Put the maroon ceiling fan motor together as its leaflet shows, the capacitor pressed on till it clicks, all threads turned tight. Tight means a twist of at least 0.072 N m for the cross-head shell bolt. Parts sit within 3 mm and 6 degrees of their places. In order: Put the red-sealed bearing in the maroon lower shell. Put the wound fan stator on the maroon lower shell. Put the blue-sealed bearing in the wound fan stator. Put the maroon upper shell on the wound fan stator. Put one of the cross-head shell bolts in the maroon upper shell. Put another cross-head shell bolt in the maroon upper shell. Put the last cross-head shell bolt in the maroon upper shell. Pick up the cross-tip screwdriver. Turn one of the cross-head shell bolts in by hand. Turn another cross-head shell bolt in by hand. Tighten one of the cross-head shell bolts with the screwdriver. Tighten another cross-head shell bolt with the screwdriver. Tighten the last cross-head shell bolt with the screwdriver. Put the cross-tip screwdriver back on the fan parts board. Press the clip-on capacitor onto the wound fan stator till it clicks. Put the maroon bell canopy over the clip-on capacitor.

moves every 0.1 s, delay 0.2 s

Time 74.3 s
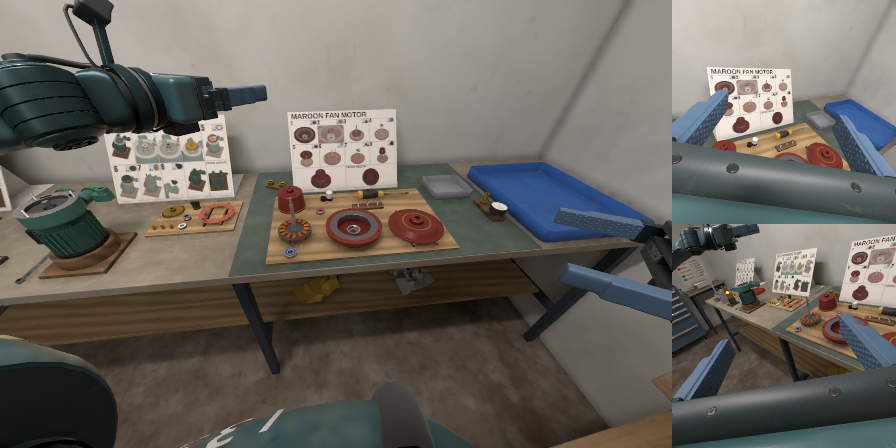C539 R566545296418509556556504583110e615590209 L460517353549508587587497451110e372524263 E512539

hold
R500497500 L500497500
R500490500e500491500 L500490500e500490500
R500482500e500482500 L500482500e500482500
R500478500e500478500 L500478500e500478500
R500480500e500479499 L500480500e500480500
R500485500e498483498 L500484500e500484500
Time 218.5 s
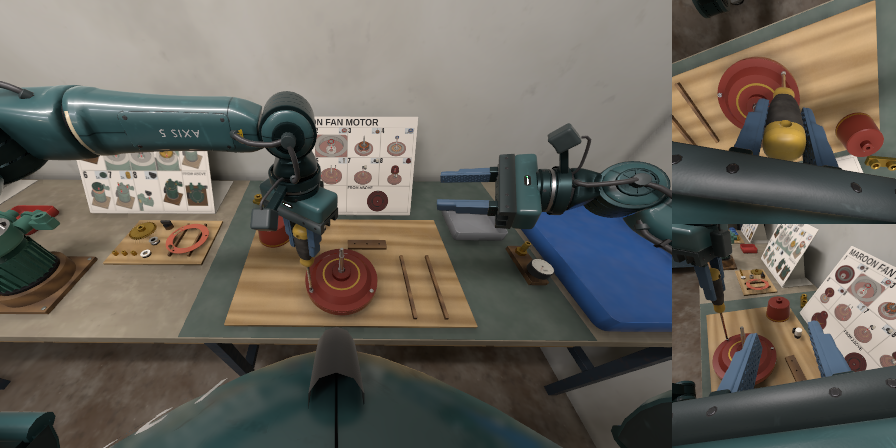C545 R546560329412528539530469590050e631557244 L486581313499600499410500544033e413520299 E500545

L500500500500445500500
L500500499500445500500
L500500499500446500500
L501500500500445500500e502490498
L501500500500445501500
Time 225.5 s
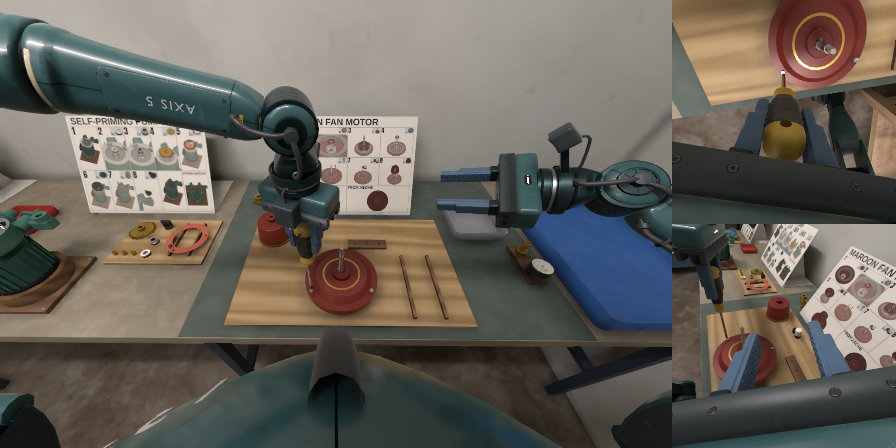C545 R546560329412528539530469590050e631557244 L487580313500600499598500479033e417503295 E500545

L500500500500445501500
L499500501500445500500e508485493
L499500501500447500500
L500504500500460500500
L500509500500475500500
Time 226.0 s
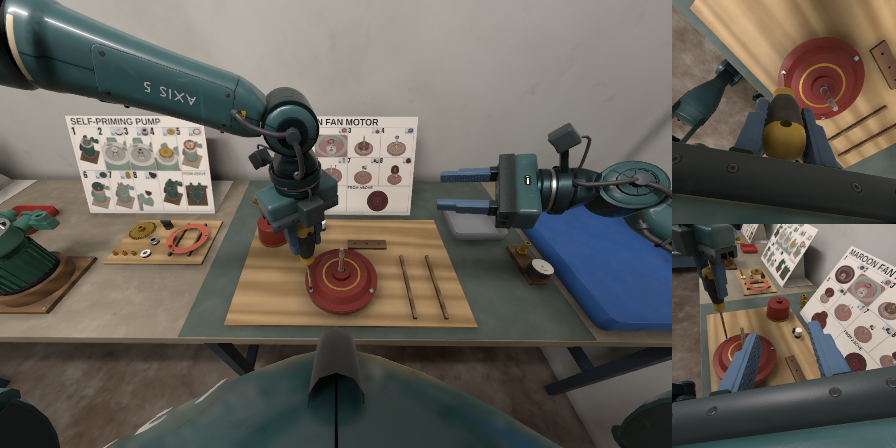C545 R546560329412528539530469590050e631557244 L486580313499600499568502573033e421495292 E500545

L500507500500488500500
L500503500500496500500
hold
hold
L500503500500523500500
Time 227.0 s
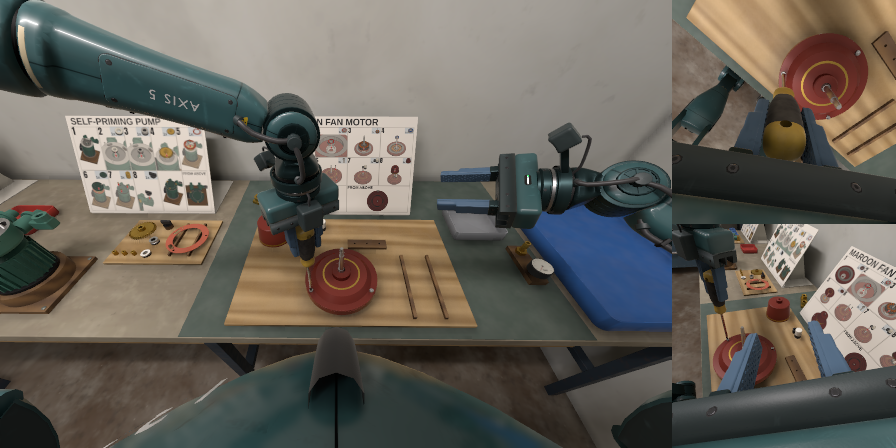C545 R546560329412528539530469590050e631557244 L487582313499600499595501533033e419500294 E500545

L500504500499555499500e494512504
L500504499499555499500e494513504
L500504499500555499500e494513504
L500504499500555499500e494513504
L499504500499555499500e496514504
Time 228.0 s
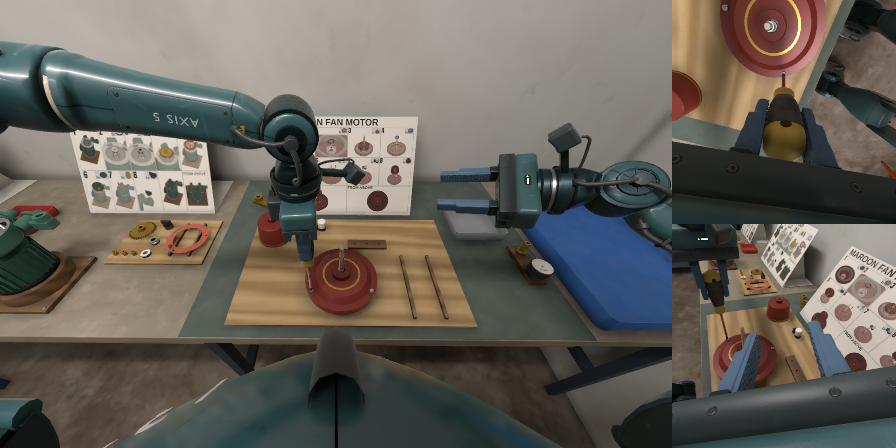C545 R546560329412528539530469590050e631557244 L487582313499600500488499401033e415511298 E500545

L499504500499555499500e497510502
L499504500499555499500e497507501
L499504500499555500500
L500504500499555500500
L499504500499555500500
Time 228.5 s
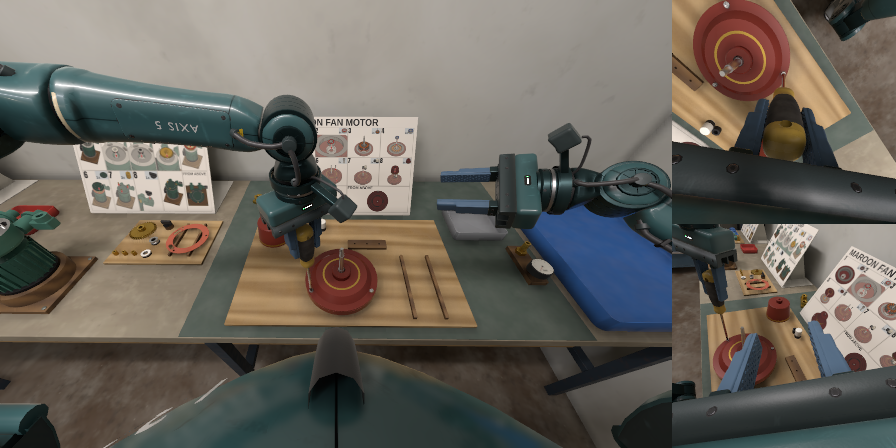C545 R546560329412528539530469590050e631557244 L486582313499600499410499457033e414515299 E500545

L499504500499555500500e497507501
L499504500499555500500
L499503500499550500500
L499498500499525500500
L499494500499495500500
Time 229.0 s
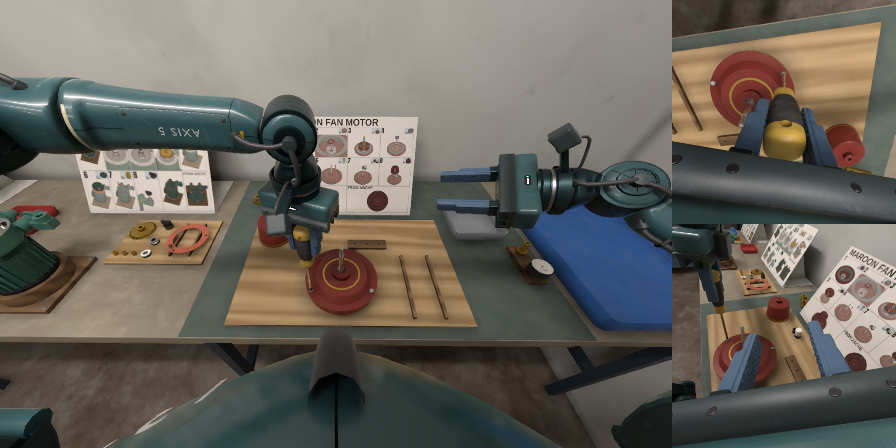C545 R546560329412528539530469590050e631557244 L486582313499600499414499551033e413519299 E500545

L500493499500469500500
L500497500500453500500e501491498
L500500500500447500500
L500499500500445500500
L501499499500445500500
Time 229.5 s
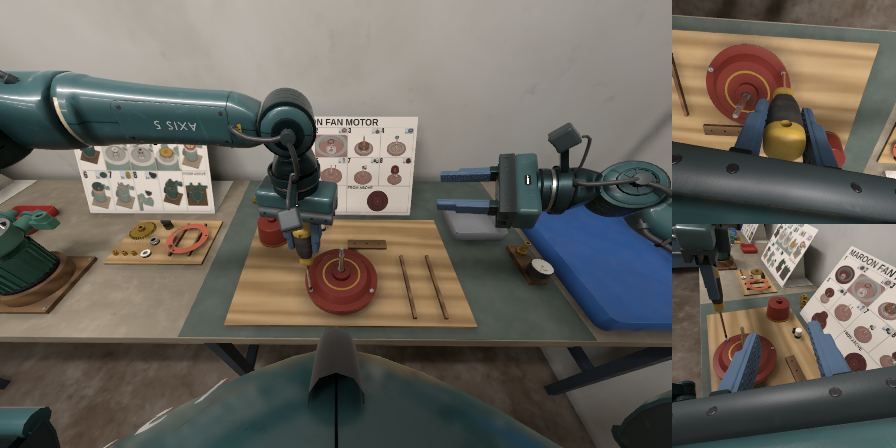C545 R546560329412528539530469590050e631557244 L486581313499600499400499497033e413516298 E500545

L501500499500445500500e503490498
L500500500500445501500
L500500500501445501500
L501500500501445500500
L501500500500445500500e503489497
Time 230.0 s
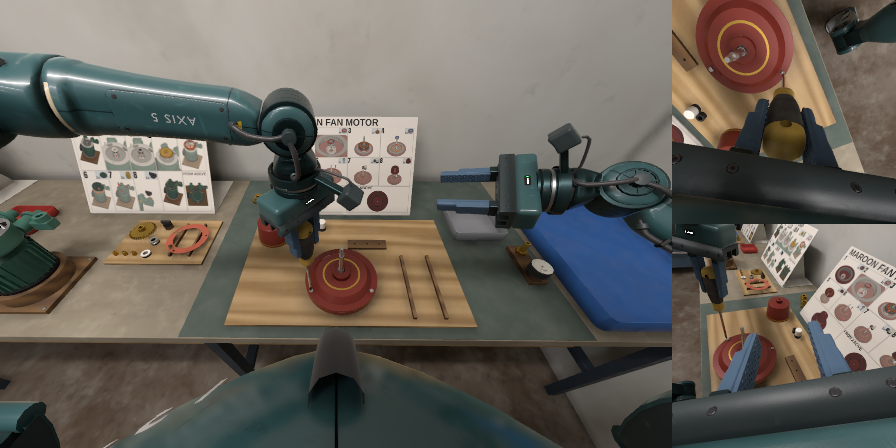C545 R546560329412528539530469590050e631557244 L486581313499600499452498412033e414512298 E500545

L500499500500445500500
L501499500501445500500
L501500500500445500500
L500500501500445500500e505488496
L500499501500445500500
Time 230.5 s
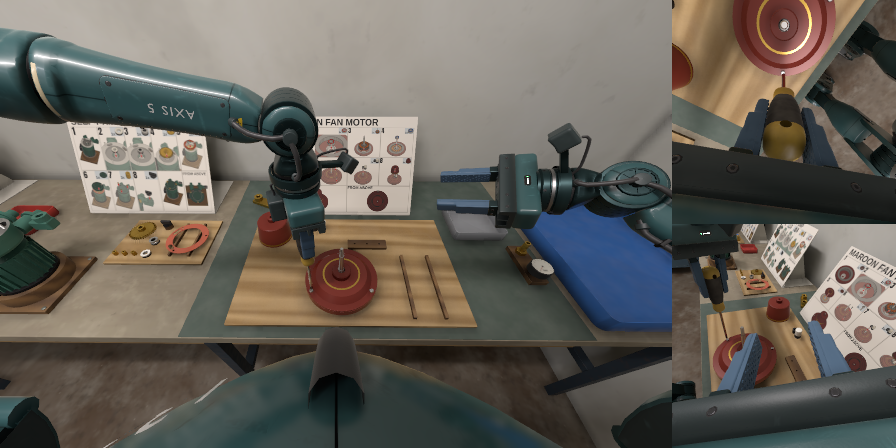C545 R546560329412528539530469590050e631557244 L487581313499600499551499414033e416507296 E500545

L500499500500445501500
L500500501500445501500
L500500501500445500500e506486495
L500500500500445500500
L499500500501445501500
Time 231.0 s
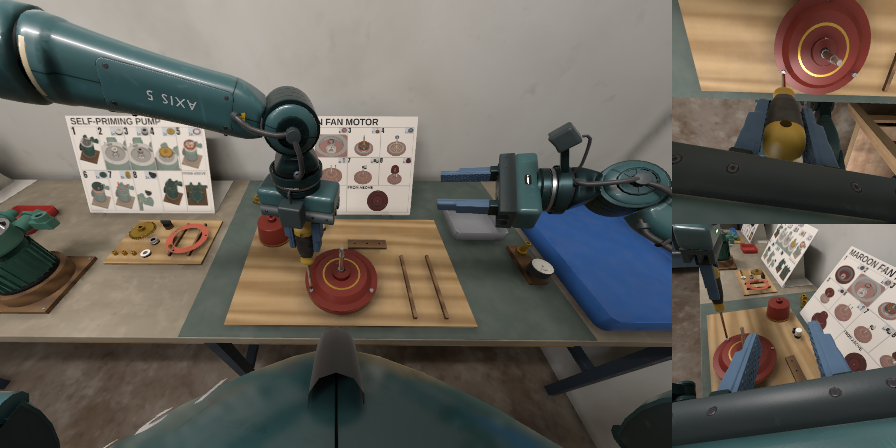C545 R546560329412528539530469590050e631557244 L487580313499600498600501500033e419500294 E500545

L499500501500445501500
L500500500500448500500
L500505500500460500500
L499509500500475500500e507494498
L499507500500488500500
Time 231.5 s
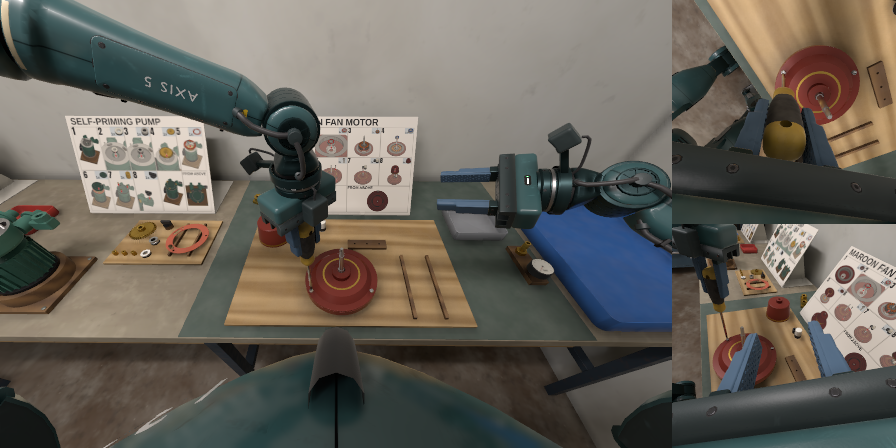C545 R546560329412528539530469590050e631557244 L487581313499600499559502581033e423494291 E500545

L500503500
hold
L500503500500500500500
hold
hold
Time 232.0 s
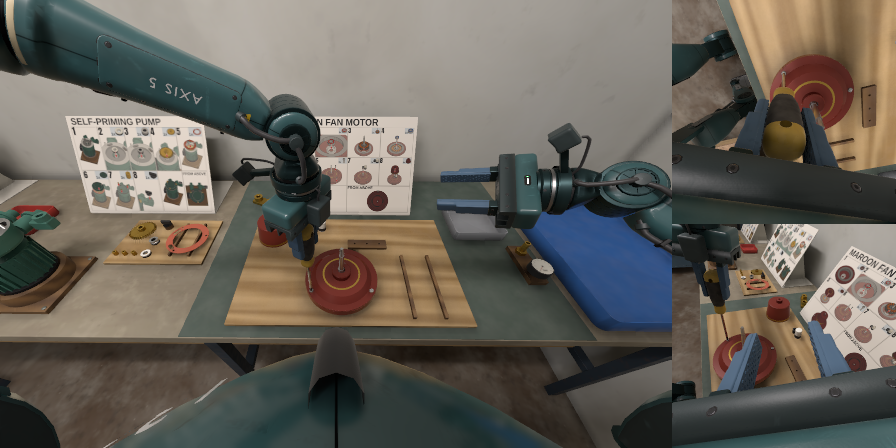C545 R546560329412528539530469590050e631557244 L486582313499600499549502587033e424492291 E500545

L500503500500523500500
L500503500500546500500
L500503500500554499500
L500503500500555499500
L500503500500555499500
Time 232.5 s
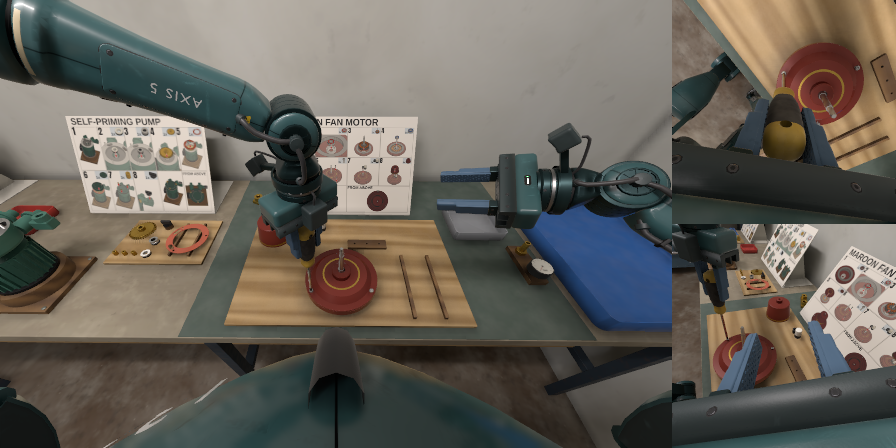C545 R546560329412528539530469590050e631557244 L487582313499600499586502551033e421496293 E500545

L500504500500555499500e493514505
L500504500499555499500e495513505
L500504500499555499500e494513505
L500504499500555499500
L500504499500555499500
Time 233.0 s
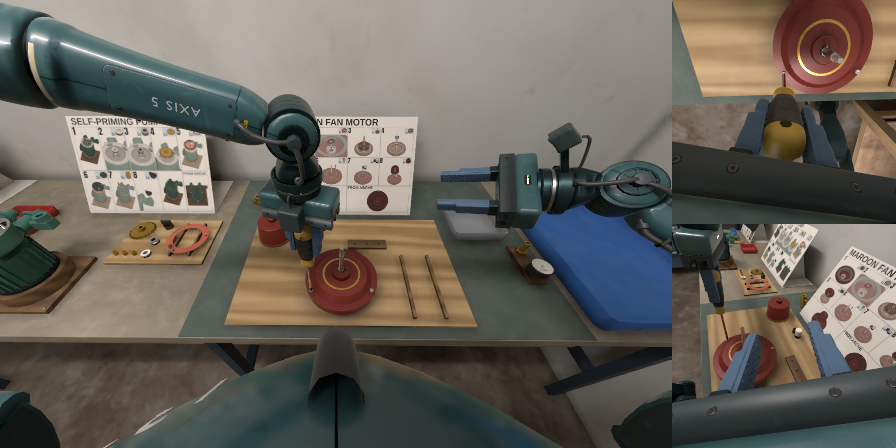C545 R546560329412528539530469590050e631557244 L487582313499600499589501454033e418503295 E500545

L500504500499556499500
L499504500499555499500
L499504499499555499500e495511502
L500504499499555499500e497509502
L500504499499555500500
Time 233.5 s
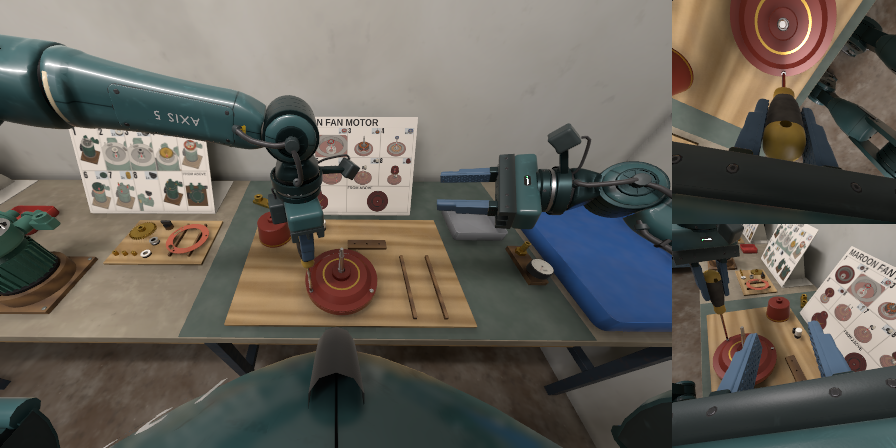C545 R546560329412528539530469590050e631557244 L487582313499600499508499400033e416509297 E500545

L499504500499555499500
L499504500499555499500
L499504500499555499500e497510502
L500504500499555500500e498508502
L499504500499555500500e498510502
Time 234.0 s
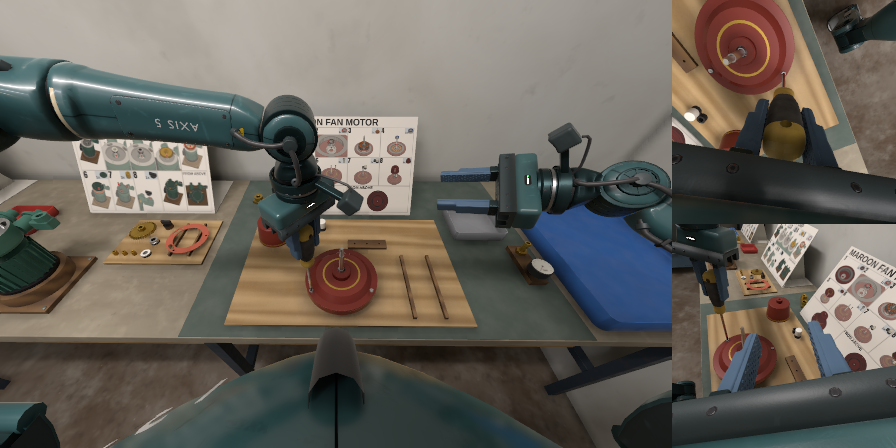C545 R546560329412528539530469590050e631557244 L486582313499600499420499440033e414514298 E500545

L499504500499555500500e497510502
L499504500499555500500e497510502
L499504500499555500500e498509502
L499503500499550500500
L499499500499525500500
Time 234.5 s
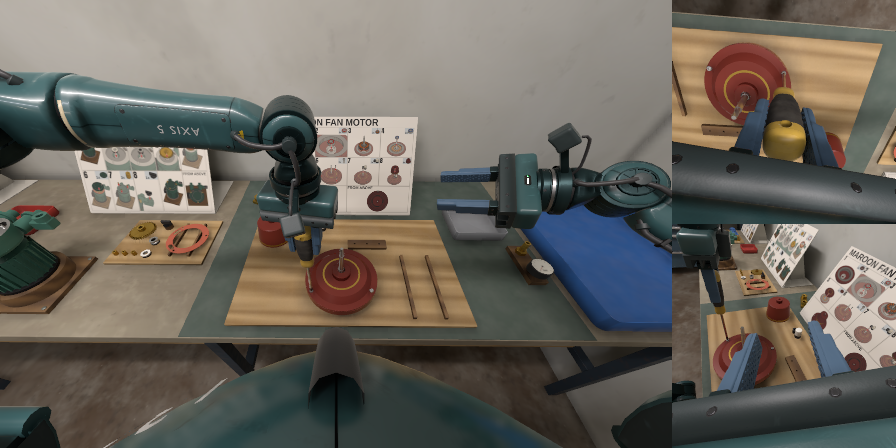C545 R546560329412528539530469590050e631557244 L486582313499600499407499536033e413518299 E500545

L499494500499495500500
L500493499500469500500
L500496499500453500500e501492498
L500499499500447500500e503491498
L500500500500445500500
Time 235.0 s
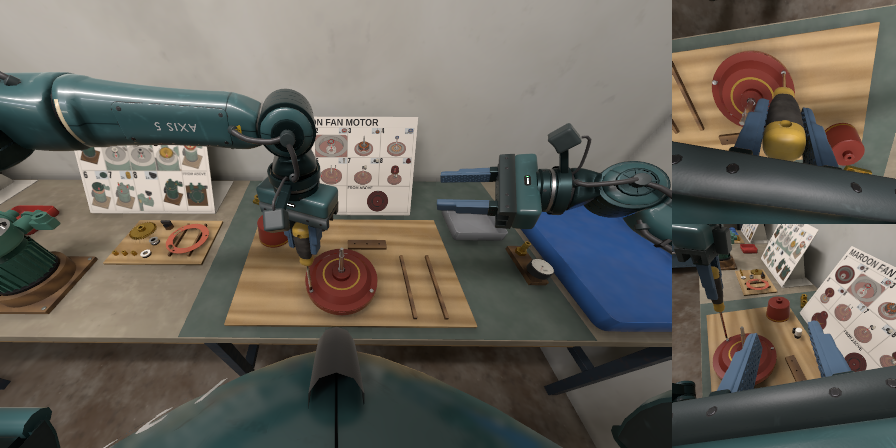C545 R546560329412528539530469590050e631557244 L486581313499600499402500518033e413517299 E500545

L501500500500445500500
L501500500500445500500e503490498
L500500500500445501500
L500499500500445501500
L500500500500445500500e503489497
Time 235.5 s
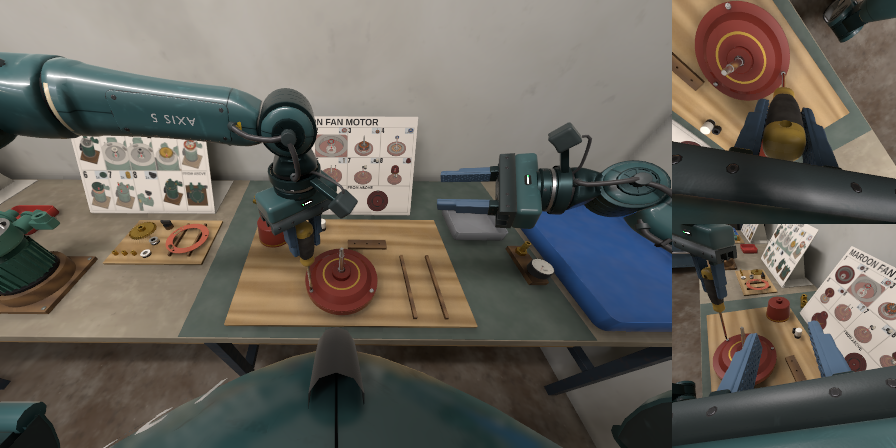C545 R546560329412528539530469590050e631557244 L486581313499600499435498424033e414512297 E500545

L501500500501445500500
L501500500501445500500
L501499500500445500500
L500499500500445500500e505488496
L500500501500445500500
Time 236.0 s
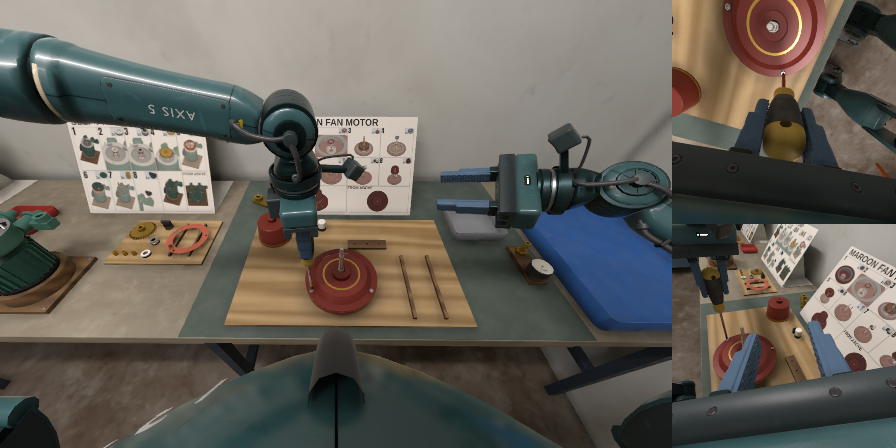C545 R546560329412528539530469590050e631557244 L487581313499600499532499405033e416507296 E500545

L500500500500445501500
L500500500500445501500
L500499501500445500500e507485494
L500499501500445500500
L500499501500445500500
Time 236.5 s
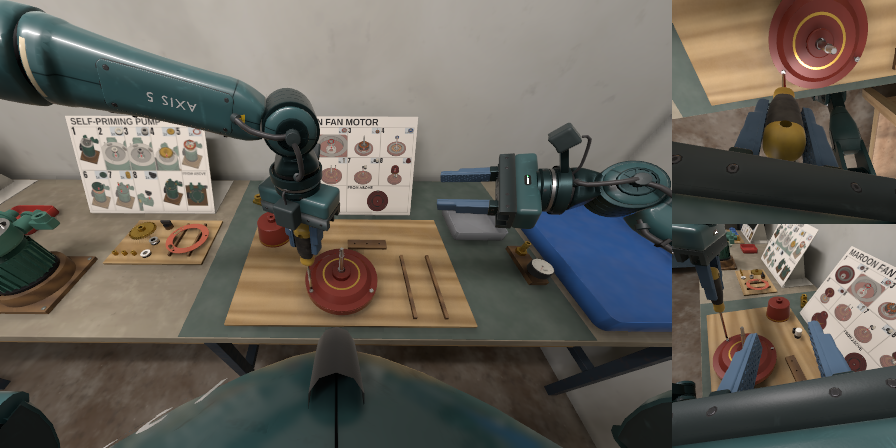C545 R546560329412528539530469590050e631557244 L487581313499600499598500479033e419500294 E500545

L500500500500445500500
L499500500500445501500
L499501500500447501500
L500505500500460500500
L500509500500475500500
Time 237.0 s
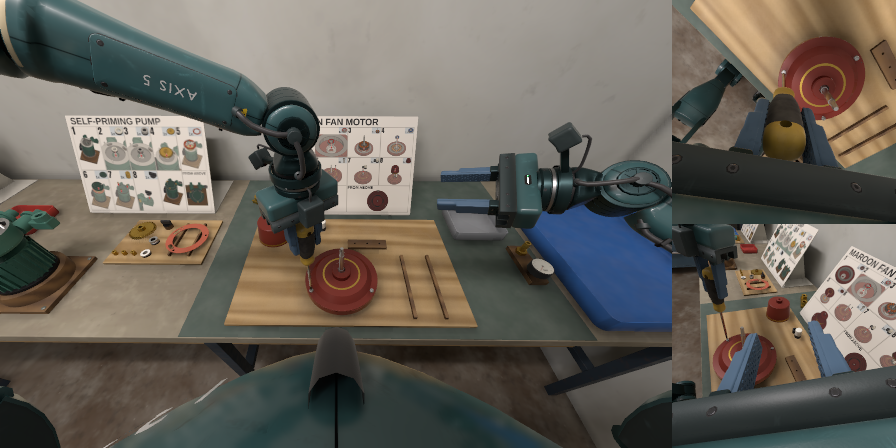C545 R546560329412528539530469590050e631557244 L486581313499600499569502573033e423492290 E500545

L499507500500488500500
L500503500500496500500
hold
hold
L500504500500523500500e498505503
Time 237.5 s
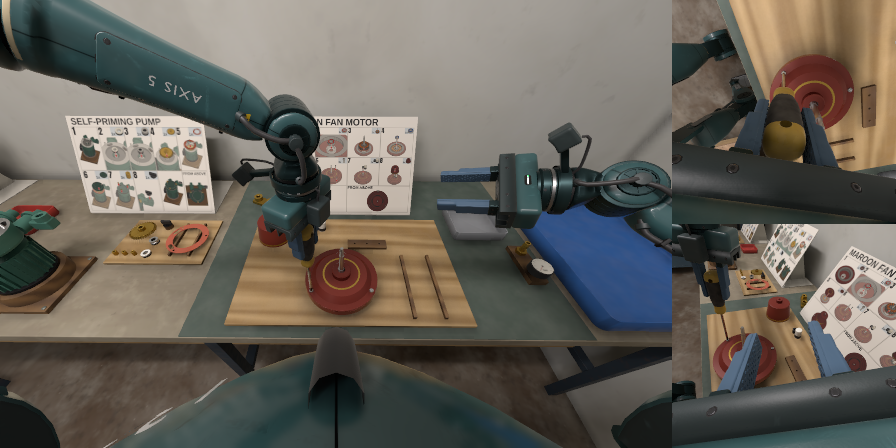C545 R546560329412528539530469590050e631557244 L486582313499600499549502587033e425491290 E500545

L500504500500546500500
L500504500500554500500
L500504500500555499500
L500504500500555499500
L500504500500555499500e492514506
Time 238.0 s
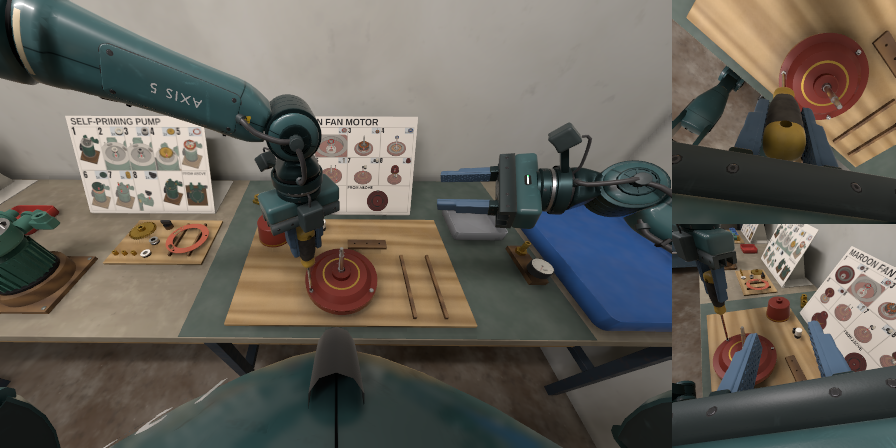C545 R546560329412528539530469590050e631557244 L487582313499600499595502533033e422496293 E500545

L500504500500555499500e493513505
L500504500500555499500e493514505
L500504500499555499500e493515505
L500504500499555499500e494514505
L500504500500555499500e494514504
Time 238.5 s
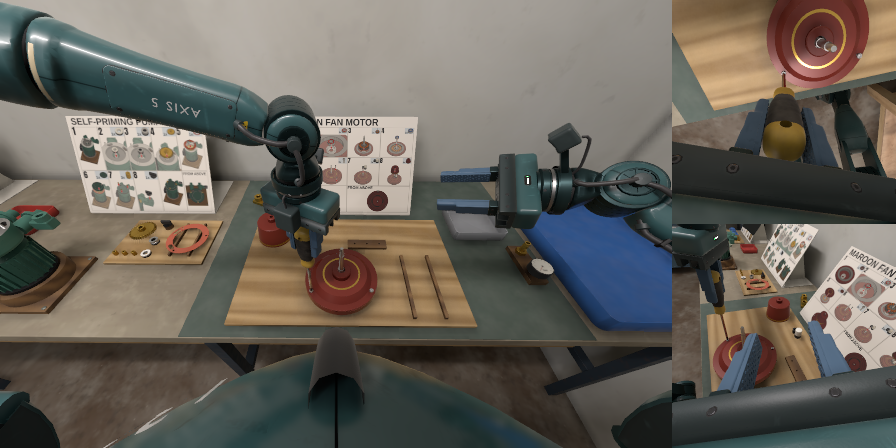C545 R546560329412528539530469590050e631557244 L487582313498600499578501437033e418503295 E500545

L499504499500555499500e494514504
L499504500499555499500e495514504
L499504500499555499500e495512503
L500504500499555499500
L500504499499555499500
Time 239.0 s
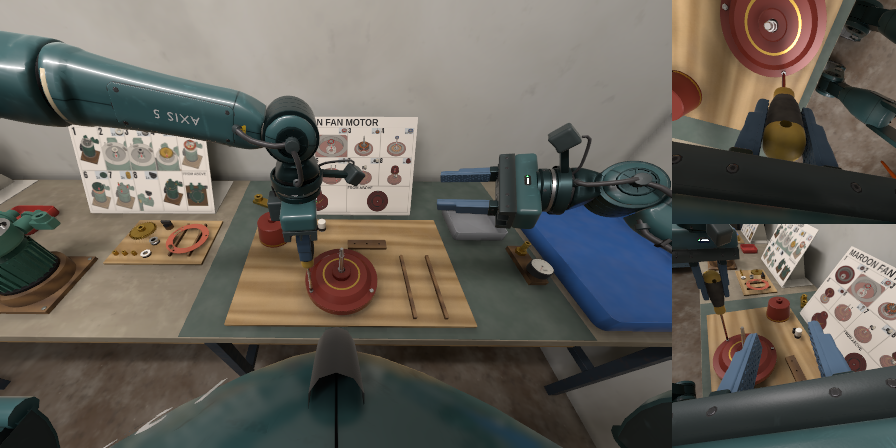C545 R546560329412528539530469590050e631557244 L486582313499600499489499401033e416509297 E500545

L499504500499555499500
L499504500499555499500e496510502
L499504500499555500500e497509502
L500504499499555500500e497509502
L499504500499555500500e498510502
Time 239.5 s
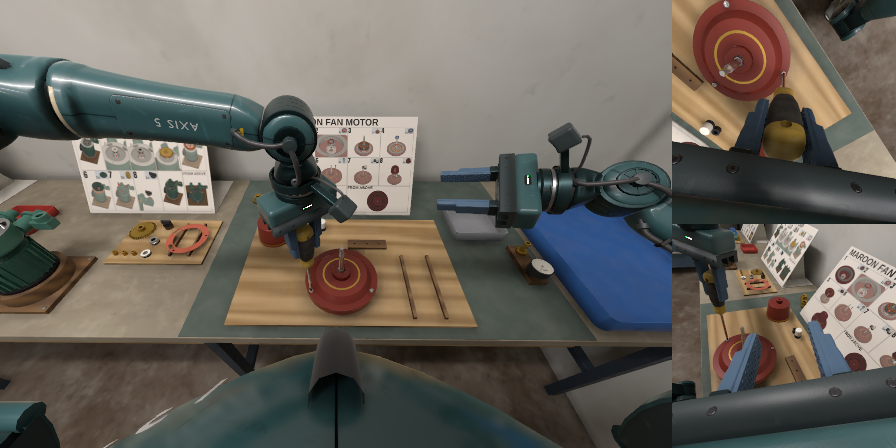C545 R546560329412528539530469590050e631557244 L486582313499600499410499457033e414514298 E500545

L499504500499555500500e498510502
L499504500499555500500e498510502
L499503500499551500500e498509502
L499499500499525500500
L500494500499495500500
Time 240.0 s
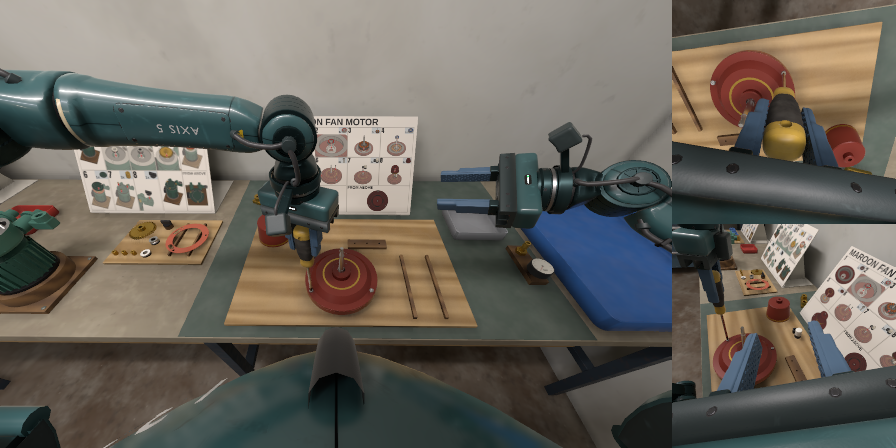C545 R546560329412528539530469590050e631557244 L486582313499600499414500552033e413518299 E500545

L500493499500469500500
L500496499500453501500
L500500500500446500500e502491498
L500500500500445500500
L500499499500445500500
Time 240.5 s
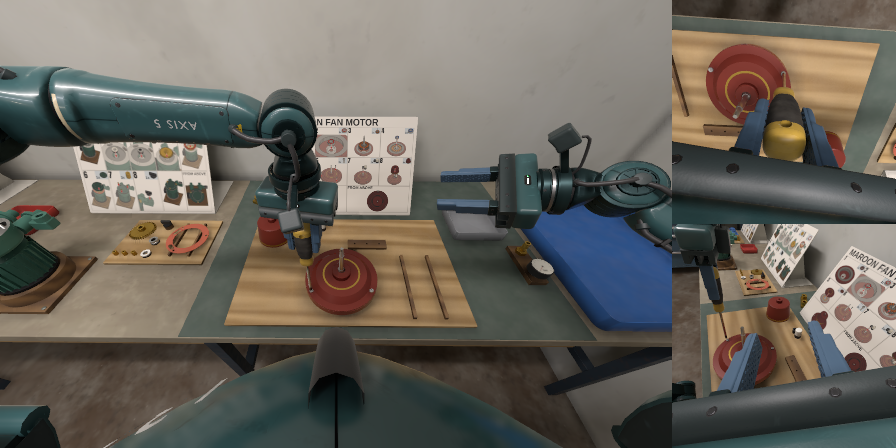C545 R546560329412528539530469590050e631557244 L486581313499600499400499497033e414515298 E500545

L500500500500445500500e502489497
L501500500500445500500
L501500500500445500500
L500500500501445501500
L500500500500445501500e504488497
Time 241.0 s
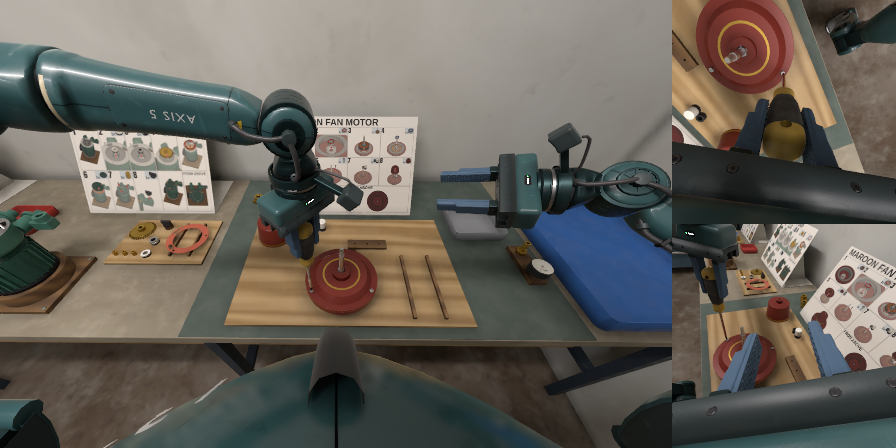C545 R546560329412528539530469590050e631557244 L487581313500600499452498412033e415510297 E500545

L501499500500445500500
L500499500501445500500
L500500500500445500500
L500500500500445500500e506487495
L500500501500445500500
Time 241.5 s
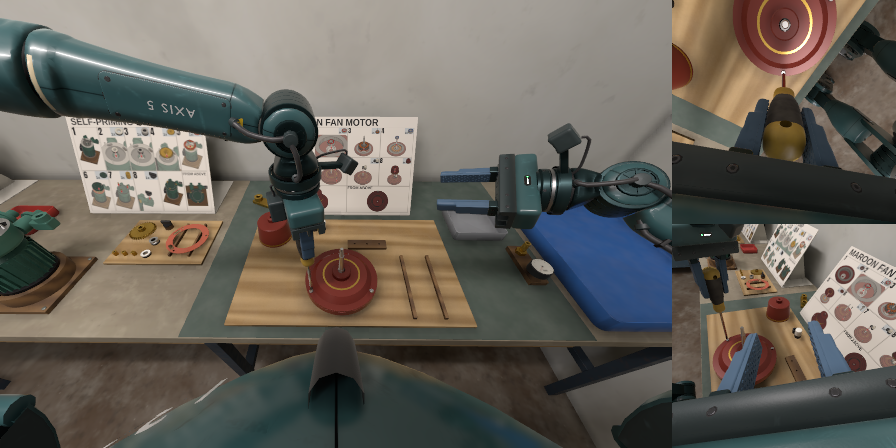C545 R546560329412528539530469590050e631557244 L487581313499600499551499414033e417504295 E500545

L500499501500445501500
L500499501500445501500
L500500500501446500500e508485494
L500500500501445500500
L500499500500445500500
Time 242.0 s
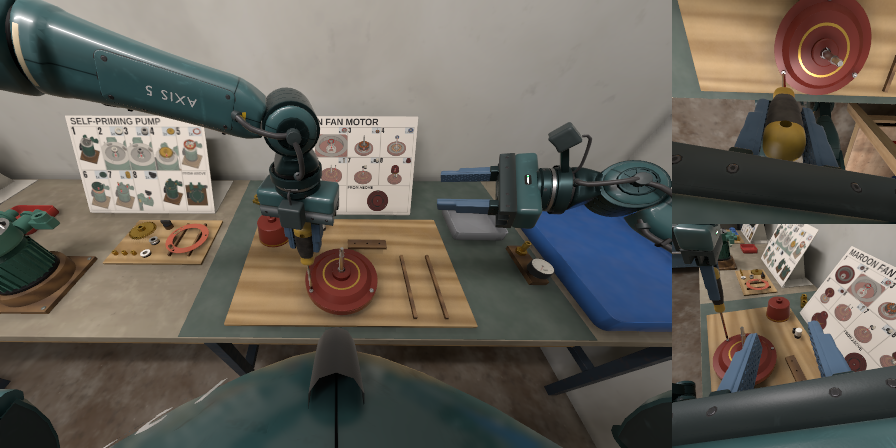C545 R546560329412528539530469590050e631557244 L487581313499600499600501500033e420497292 E500545

L500499501500445500500
L500501500500447500500e512484492
L500505500500460500500
L500508500500475500500
L499507500500488500500
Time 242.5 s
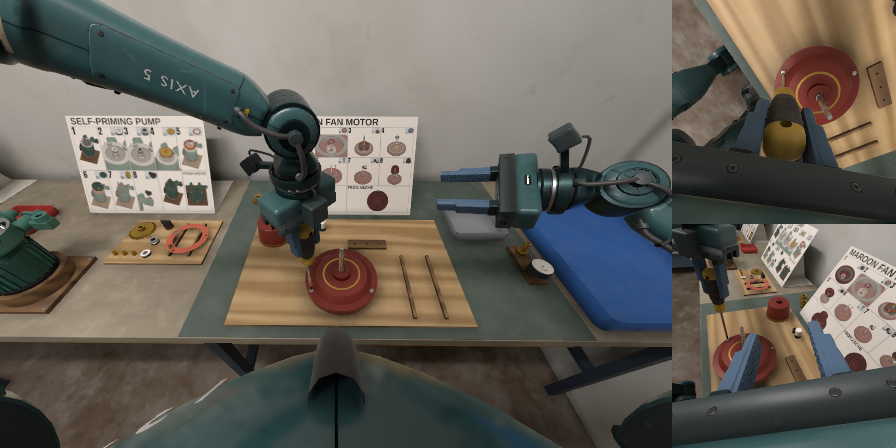C545 R546560329412528539530469590050e631557244 L487582313499600499559501581033e426489289 E500545

L500504501500496500500
hold
hold
L500504500500523500500
L500504500500546499500
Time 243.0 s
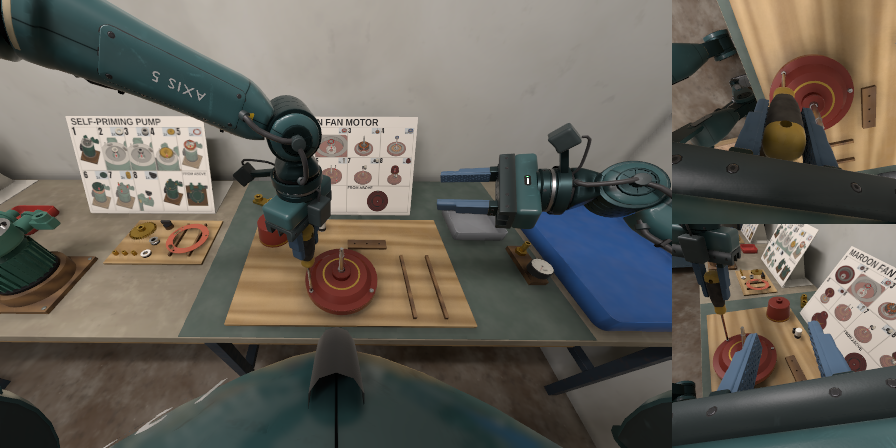C545 R546560329412528539530469590050e631557244 L487583313499600499549502587033e427489289 E500545

L499504500500554499500
L500504500500555499500
L500504500500555500500
L500504500500555500500e492514506
L499504500500555499500e492513505
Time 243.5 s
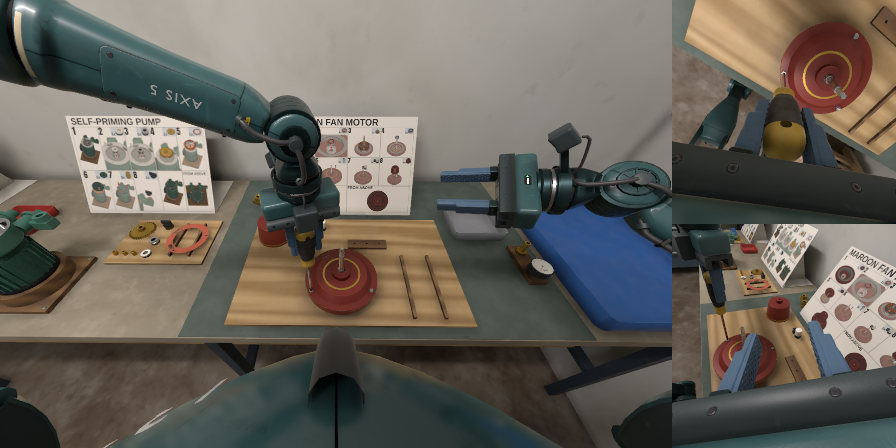C545 R546560329412528539530469590050e631557244 L487583313498600499599502513033e422497293 E500545

L499504500500555499500e492514505
L500504500500555499500e493514505
L500504500499555500500e493514505
L500504500499556499500e494514505
L499504500499556499500
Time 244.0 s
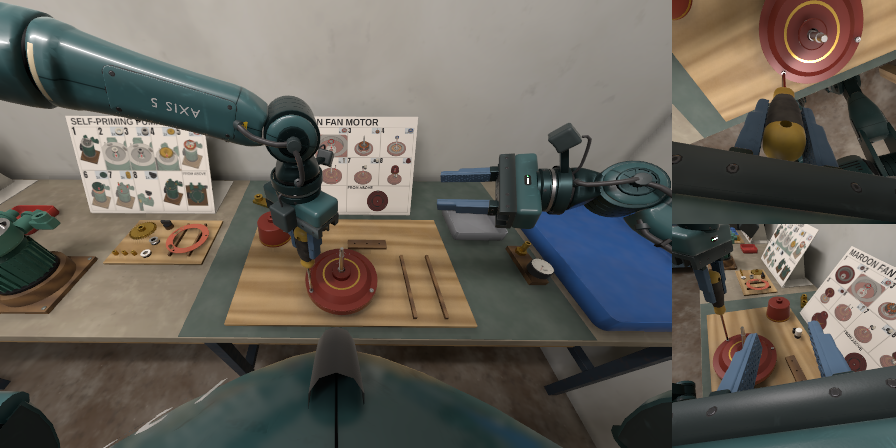C545 R546560329412528539530469590050e631557244 L487583313498600499564500423033e418503295 E500545

L499504499500555499500
L499504500500555499500
L500504500499555499500
L500504500499555500500e497511503
L499504500499555499500e497509502
